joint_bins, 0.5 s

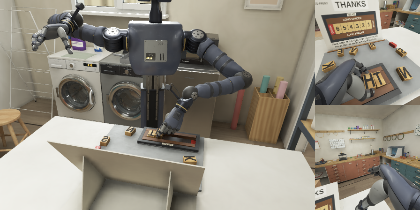R joints 63 111 -38 141 -127 61 -64, 442 -404 432, 74 21 -64, 51 -80 33, 96, tips 15 -12 123, 21 106 124, 4 106 125, -13 107 122, -28 104 102. L joints 55 42 -81 115 47 -46 72, 447 7 57, -25 -48 -84, -95 30 11, 28, tips 13 -17 124, 16 -76 126, 7 -45 63, -10 -43 56, -22 -42 51. Torso joints 756. Base. Camera 1309 -81 627, -89 8 -45, 7 100 3

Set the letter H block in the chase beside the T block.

128 127 128 128 128 128 128 255 128 128 128 128 128 128 128 128 128 128 128 128 128 128 128 118 131 131 131 104 137 132 37 128 128 128 128 128 128 128 128 128 128 128 128 128 128 128 128 128 128 128
